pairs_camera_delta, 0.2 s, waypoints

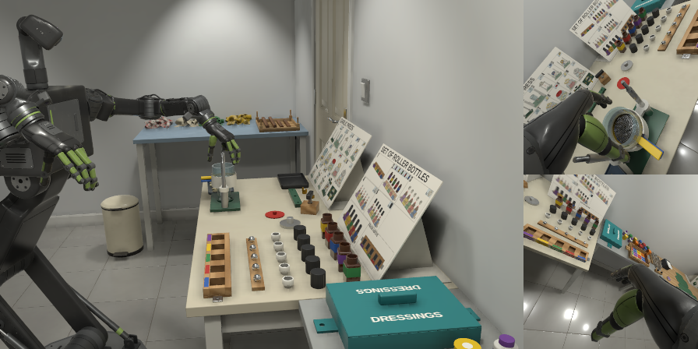R -419 16 1024, 3 96 28, 98 3 -18, 96, tips 15 -12 123, 21 106 124, 4 106 125, -13 107 122, -28 104 102. L -145 -54 1746, 2 96 27, -90 -10 42, 94, tips 15 7 124, 24 -102 126, 7 -102 125, -10 -40 64, -21 -39 58. Base. Camera 597, -3 -96 -28

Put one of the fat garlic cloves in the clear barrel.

R: position x=+0 y=+0 z=+0 rotation rx=-0.3 ry=+0.1 rz=-0.3 thumb thumb_x=+0 thumb_y=+0 thumb_z=+0 | L: position x=-5 y=-49 z=+12 rotation rx=+0.0 ry=+0.2 rz=-0.5 grip=-22 thumb thumb_x=+0 thumb_y=-12 thumb_z=+0 index index_x=+0 index_y=+11 index_z=+0 middle middle_x=+0 middle_y=+12 middle_z=+0 ring ring_x=+0 ring_y=-1 ring_z=+2 little little_x=+0 little_y=+0 little_z=+1 | base forward=+0 left=+0 turn_left=+0.0
